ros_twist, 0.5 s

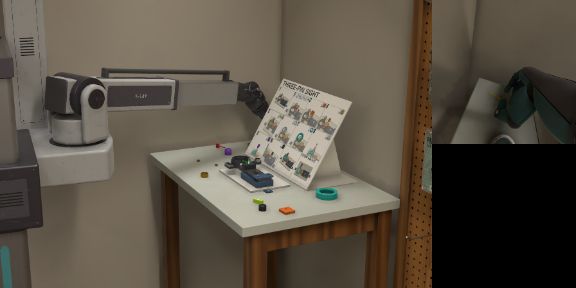R 822 424 20, 2 21 -98, 99 -14 -1, 3, tips 18 32 104, 19 63 105, 6 36 87, -8 31 78, -18 32 70. Base. Camera -172 -1956 733, 30 91 -28, 95 -31 0

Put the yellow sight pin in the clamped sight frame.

twist: {linear: {x: 0.003, y: -0.011, z: -0.035}, angular: {x: 0.00, y: 0.00, z: -0.03}}
gripper: {position: 0.002}
thumb: {thumb_x: 0.000, thumb_y: 0.000, thumb_z: 0.000}
index: {index_x: 0.000, index_y: 0.000, index_z: 0.000}
middle: {middle_x: 0.000, middle_y: 0.000, middle_z: 0.000}
ring: {ring_x: 0.000, ring_y: 0.000, ring_z: 0.000}
little: {little_x: 0.000, little_y: 0.000, little_z: 0.000}
cmd_vel: {linear: {x: 0.000, y: 0.000}, angular: {z: 0.000}}
